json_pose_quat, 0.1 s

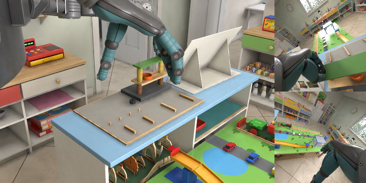R 388 -361 485, 0 0 -100, 100 0 0, 96, tips 15 -12 123, 21 106 124, 4 106 125, -13 107 122. L 574 567 191, 0 1 -100, -84 55 1, 22, tips 16 -29 124, 24 -66 125, 6 -66 125, -10 -43 56. Base. Camera 351 -829 682, 7 89 -44, 100 -7 1
{"right": {"position": [0.388, -0.361, 0.485], "rotation": [0.000, -0.707, -0.707, 0.000], "gripper": 0.096, "thumb": [0.015, -0.012, 0.123], "index": [0.021, 0.106, 0.124], "middle": [0.004, 0.106, 0.125], "ring": [-0.013, 0.107, 0.122]}, "left": {"position": [0.574, 0.567, 0.191], "rotation": [0.000, -0.476, 0.879, 0.003], "gripper": 0.022, "thumb": [0.016, -0.029, 0.124], "index": [0.024, -0.066, 0.125], "middle": [0.006, -0.066, 0.125], "ring": [-0.010, -0.043, 0.056]}, "base": [0.000, 0.000, 0.000]}

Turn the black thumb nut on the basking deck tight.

{"left": {"position": [0.575, 0.565, 0.191], "rotation": [0.000, -0.412, 0.911, 0.004], "gripper": 0.007, "thumb": [0.015, -0.039, 0.122], "index": [0.023, -0.060, 0.124], "middle": [0.006, -0.062, 0.124], "ring": [-0.010, -0.042, 0.056]}}
